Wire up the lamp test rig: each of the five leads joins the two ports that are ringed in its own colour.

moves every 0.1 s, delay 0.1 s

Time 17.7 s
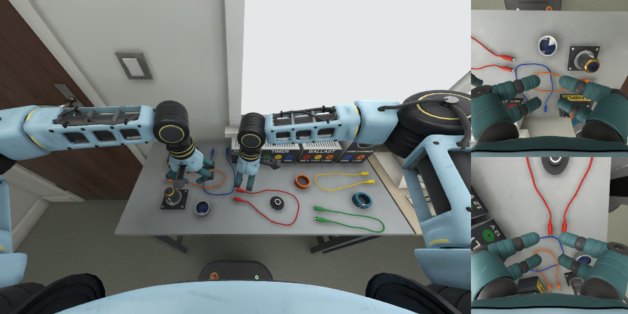C552 R509624320500600500472500404023t519480609i519520609m481520609r481481609e579547300 L466607312500600500400500500023t519519609i519481609m481481609r481519609e395543287 E500552

R502565498
R501560498
R501549498
R501538498
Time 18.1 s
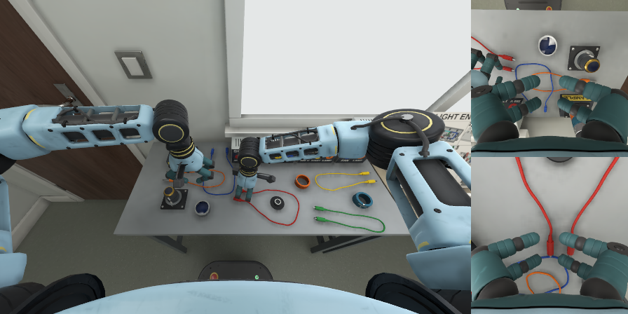C552 R509644319500600499472499404023t519480609i519520609m481520609r481481609e575556301 L466607312500600500400500500023t519519609i519481609m481481609r481519609e395543287 E500552

R501523499
hold
hold
hold
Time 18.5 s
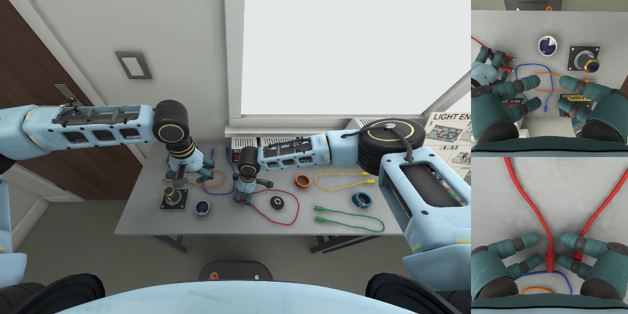C552 R509649320500600500472500404023t519481609i519519609m481519609r481481609e575559302 L466607312500600500400500500023t519519609i519481609m481481609r481519609e395543287 E500552

Rr500499501
hold
hold
Rt500504501i500496501m500496501r500504501 L500499500500495500500
L500499500500489500500
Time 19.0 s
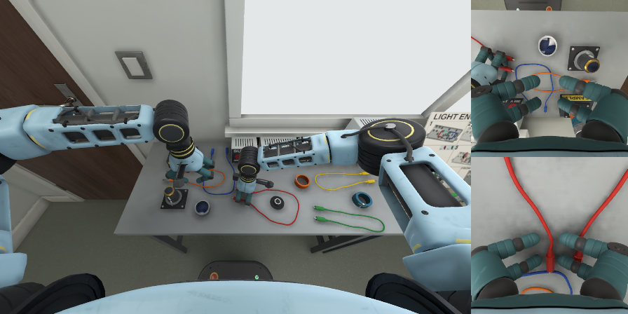C552 R509649320500600500472500404021t519481609i519519608m481519608r481482608e575559302 L466607312500600500400500499023t519519609i519481609m481481609r481519609e395543287 E500552

Rt500504501i500496501m500496501r500504501 L500500500500482500500
Rt500504501i500496501m500496501r500504501 L501500499500477500500
Rt500504501i500496501m500496501r500504501 L501500499500472500500
Rt500504501i500496501m500496501r500504501 L501499499500468500500e502497501
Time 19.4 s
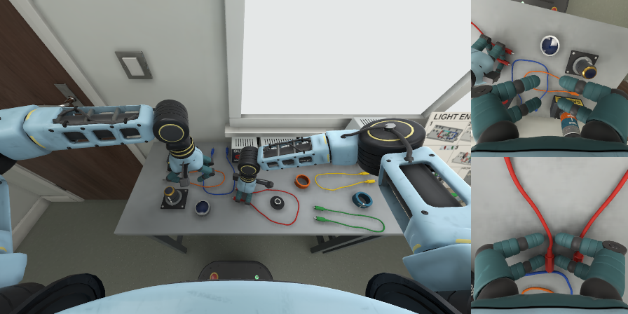C552 R509649320500600500472500404009t519488608i519513608m481513608r481487608e575559302 L466607312500600500403500475023t519519609i519481609m481481609r481519609e395543287 E500552

Rt500504501i500496501m500501501r500499501 L500499499500465500500
Rt500504501i500496501 L500499500500464500500
Rt500504501i500496501 L500500500500463500500
Rt500504501i500496501 L501500500500463500500
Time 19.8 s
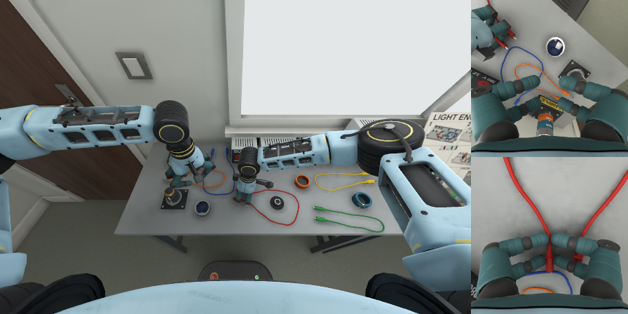C552 R509650320500600500472500404001t519492608i519509608m481513608r481487608e574559302 L466607312500600500422500437023t519519609i519481609m481481609r481519609e395543287 E500552

Rt500504501i500496501 L501500499500464500500
Rt500502498i500496497m500496498r500504498 L501500499500466500500e501496500
Rt500508493i500487489m500486490r500514490 L501500499500470500500
Rt500513488i500480481m500479482r500521482 L501499500500475500500
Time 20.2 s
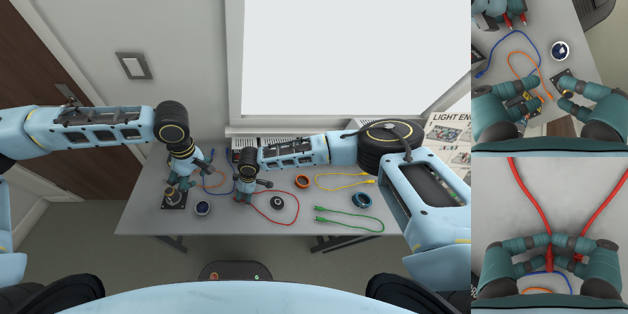C552 R509650320500600500472500404000t519494608i519508608m481512607r481488607e574559302 L467607312500600500453500412023t519519609i519481609m481481609r481519609e395542287 E500552

Rt500514487i500479479m500479480r500521480 L500499500500480500500
R501500499i500480481m500480482r500520482 L500499500500485500500
R501489499t500512489r500520482
R502475500 L503500499
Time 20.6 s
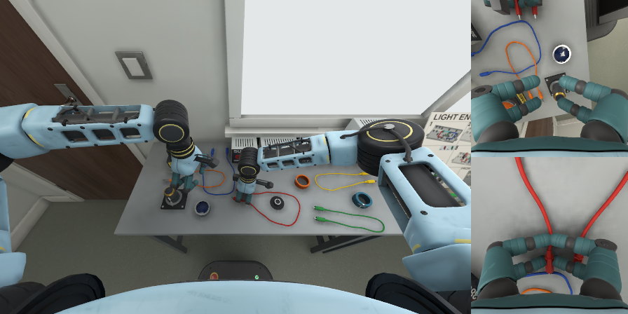C552 R509650320500600500472500404000t519496607i519507607m481511607r481489607e575559301 L466607312500600500472500404023t519519609i519481609m481481609r481519609e395542287 E500552

R511462503 L515503498
R525458508e527474493 L531507496
R545459515e539474486 L552512496
R561461521e547475479 L568515496
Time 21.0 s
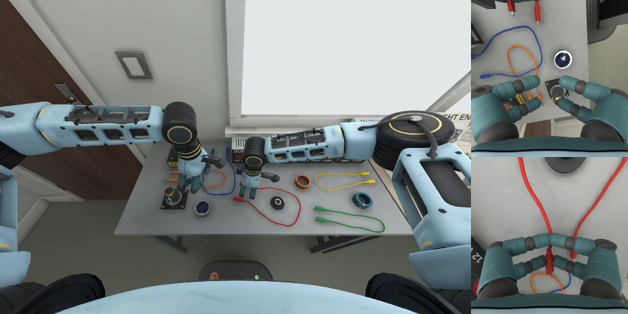C552 R516637322500600500472500404000t519496607i519506607m481511607r481489607e583551299 L475609312500600499473499404023t519519609i519481609m481481609r481519609e402542292 E500552

R568464523 L577516496501500500500
R567467522 L577516495
R555473518 L564514494e560508518
R541479513 L548511495e545505510
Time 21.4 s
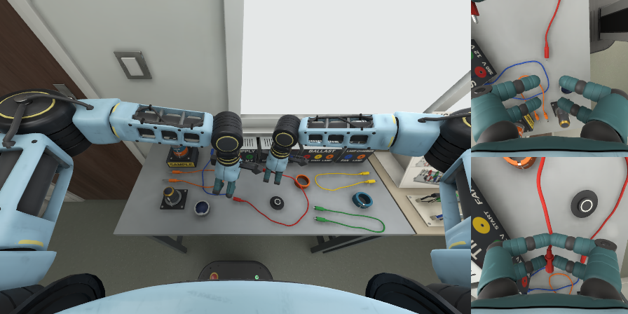C552 R537625329499600500472500404000t519496607i519507607m481511607r481489607e598546290 L499614310499600500473499404023t519519609i519481609m481481609r481519609e425545302 E500552

R523487508 L527506497e528504505
Le513504502
L502500499
hold
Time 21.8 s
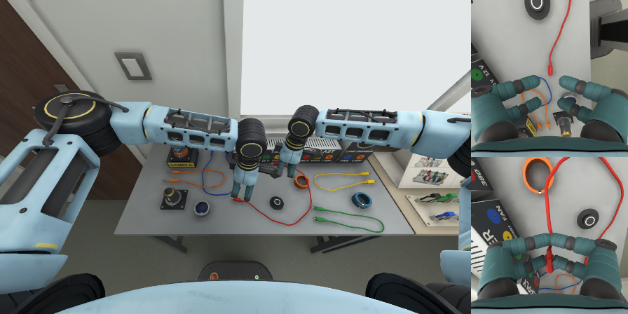C552 R543623332500600500472500404000t519496607i519507607m481511607r481489607e601545287 L506616310499600500473500404023t519519609i519481609m481481609r481519609e432546303 E500552

hold
hold
hold
hold
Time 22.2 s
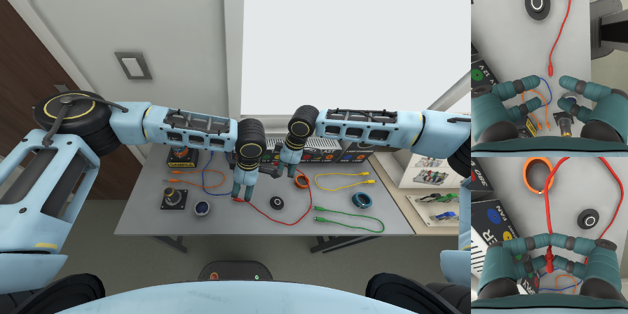C552 R543622332500600500472500404000t519496607i519507607m481511607r481489607e601545287 L506616310500600500472500404023t519519609i519481609m481481609r481519609e432546303 E500552

hold
L498500499
hold
L498500499
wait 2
L499514499
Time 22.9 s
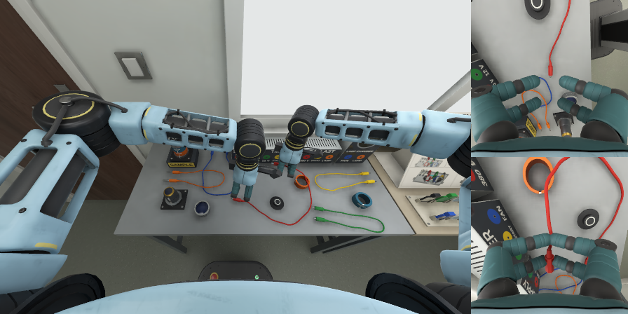C552 R543622332500600500472500404000t519496607i519507607m481511607r481489607e601545287 L506616310500600500473500404023t519519609i519481609m481481609r481519609e431546303 E500552

L499530498500499500500
L499550498
L499563497500498500500e508531500
L499565497e510532499
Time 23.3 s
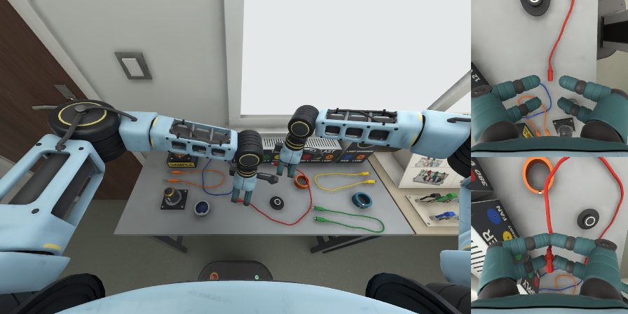C552 R543623332500600500472500404000t519496607i519507607m481511607r481489607e601545287 L506630310499600500474500403023t519519609i519481609m481481609r481519609e433554303 E500552

L499560497e511530498
R499500499 L499549498e510523498
L499538498e508518498
L499523499e504512498
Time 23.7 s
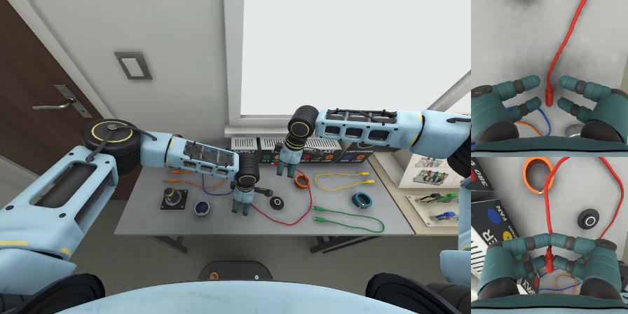C552 R543623332500600500472500404000t519496607i519507607m481511607r481489607e601545287 L506649309499600500475499403023t519519609i519481609m481481609r481519609e437562303 E500552

hold
R499499499
Lt500501501i500499501m500499501
hold
Lt500501502r500501502
Li500499502m500499502
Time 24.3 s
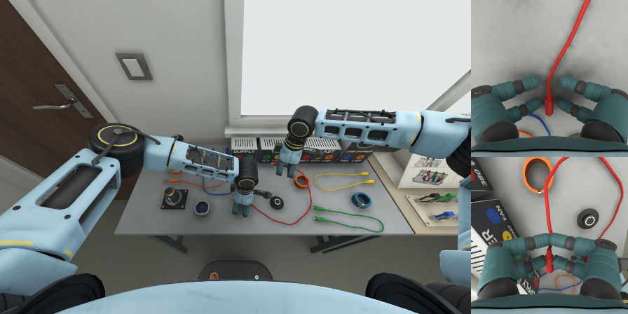C552 R543623332500600500472500404000t519496607i519507607m481511607r481489607e601545288 L506650310500600500474500403022t519519608i519481608m481481608r481519608e437563303 E500552

hold
Li500498502r500502502
Lt500502502m500498502
Li500498502
Lt500496502i500503502m500504502r500497502
Lt500496501i500504501m500504501r500496501
Lt500496501m500504501
Lt500496501i500504501m500504501r500496501
Lt500496501i500504501m500504501r500496501
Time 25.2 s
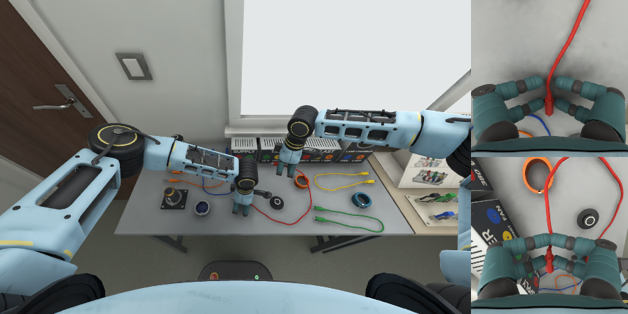C552 R543623332500600500472500404000t519496607i519507607m481511607r481489607e601545288 L506650310500600500474500403012t519514608i519485608m481486608r481515608e437563303 E500552

Lt500496501i500504501m500504501r500496501
Lt500496501i500504501m500499501r500501501
Lt500496501i500504501
Lt500496501i500504501
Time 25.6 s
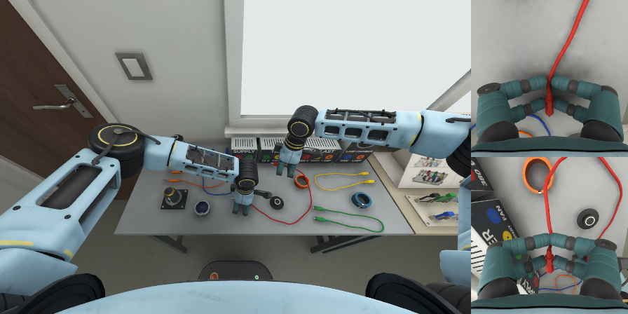C552 R543623332500600500472500404000t519496607i519507607m481511607r481489607e601545288 L506650310500600500474500403002t519508608i519490608m481487608r481513608e437563303 E500552

Lt500496501i500504501
Lt500496501i500499501
Lt500496497i500508495m500508496r500492496
Lt500491491i500516486m500517487r500483487
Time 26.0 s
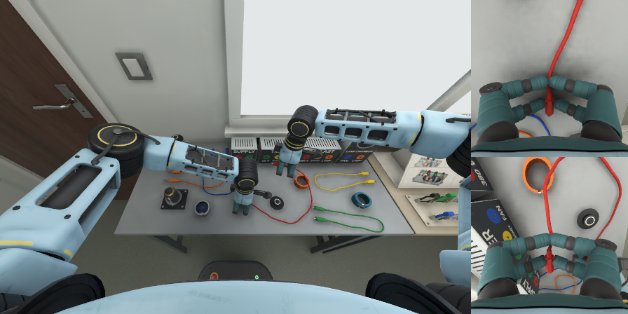C552 R543623332500600500472500404000t519496607i519507607m481511607r481489607e601545288 L506650310500600500474500403000t519505608i519490608m481487608r481513608e437563303 E500552

Lt500487487i500522479m500522480r500478480
R500498499 L499501499i500520481r500480482
R504490497 L499489499t500488489m500520482
R510479494 L499474499i500518483m500519483
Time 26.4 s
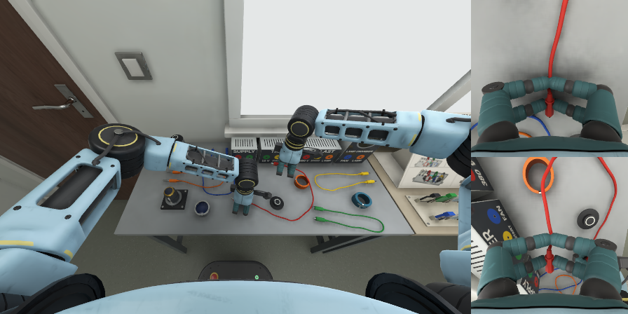C552 R544622332500600500472500404000t519496607i519507607m481511607r481489607e602545287 L506650309500600500474500403000t519505606i519494606m481489606r481511606e437563303 E500552

R517465491 L501457498
R523454487 L502446497
R527446485 L505434496e495466503
R530442484500502499500e521485470 L508425495e498462502
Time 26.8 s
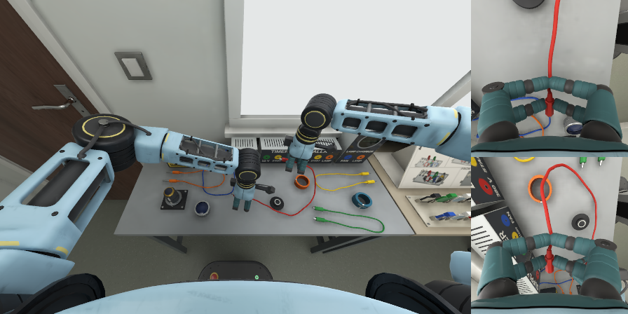C552 R551608328500600501472501404000t519496607i519507607m481511607r481489607e609541279 L507634309500600500474500403000t519505606i519494606m481489607r481511607e434555303 E500552

R533442484499509499500e520486469 L509418495e500460500
R534447484499519499500 L510416495e502463498
R529465488499533500500 L509415496499505500500e504463496
R522485491499543500500 L508419499499512500500e506466495
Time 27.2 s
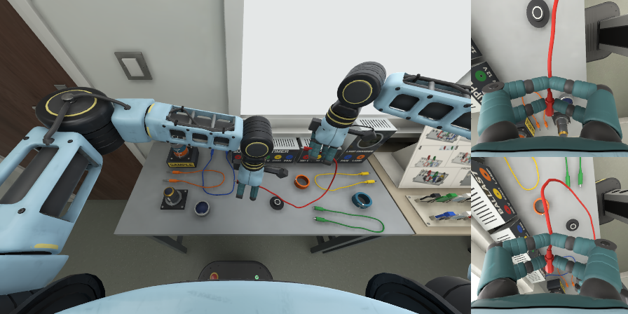C552 R562591324500600501455501411000t519496607i519507607m481511607r481489607e615537269 L510606308500600501473501404000t519505606i519494606m481489607r481511607e434542303 E500552

R515503496499550500500 L503439507499529500500
R511512498499551499500 L499464515500545500500
R509518499499551499500 L494491522500557501500
R510522501499551499500e503505496 L491508525500561501500e496511502
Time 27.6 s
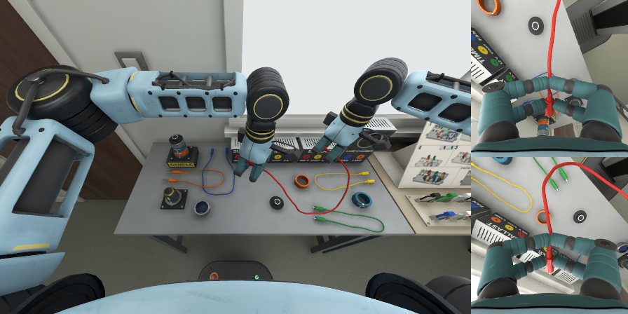C552 R567593323500600500413500451000t519496607i519507607m481511607r481489607e617539266 L511590312500600500435500424000t519505606i519494606m481489607r481511607e434537302 E500552

R513534504500547500500e503508497 L489521527500562500500
R516546508500540500500e502510500 L486530528500560500500
R516557512500526500500e500514505 L483546528501549500500
R515562516e495513513 L480560529501535500500
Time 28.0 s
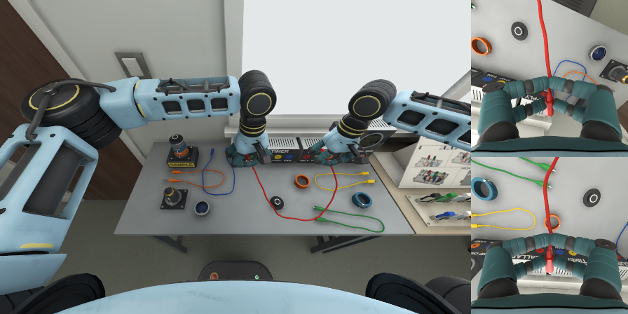C552 R572607325500600499400500498000t519496607i519506607m481511607r481489607e618542266 L507600322500600499401500483000t519505606i519494606m481489607r481511607e432543303 E500552

R511564521501504499500 L480572528501520500500
R508562524501501499500 L483575529
R504555524 L489572528
R501547522 L494564527
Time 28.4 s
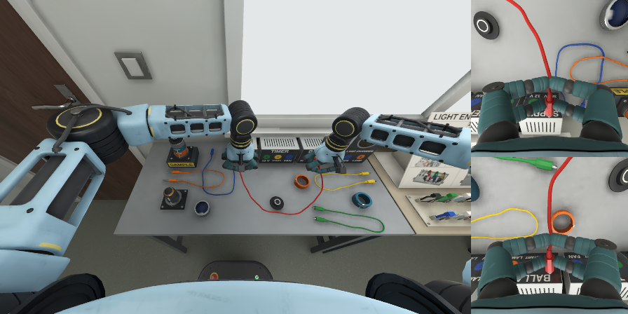C552 R576628333500600498400500502000t519496607i519506607m481511607r481489607e614547273 L501624332500600499400500501000t519505606i519494606m481489607r481511607e431556303 E500552

R500537517 L498551523
R499527512 L499538517
R499516507 L499522509
hold
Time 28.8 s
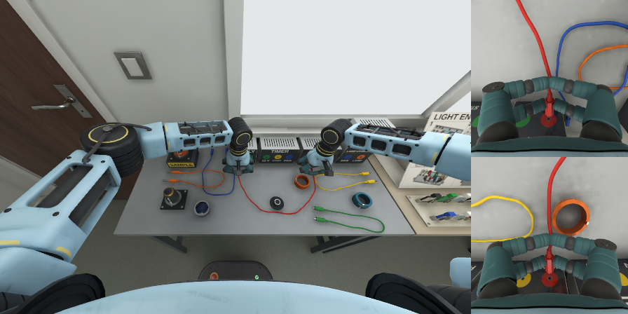C552 R576639338500600499400500502000t519496607i519506607m481511607r481489607e610551278 L501639338500600499400500501000t519505606i519494606m481489607r481511607e436564302 E500552

hold
hold
hold
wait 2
R499499504502500500500 L500500504502500500500e505497501
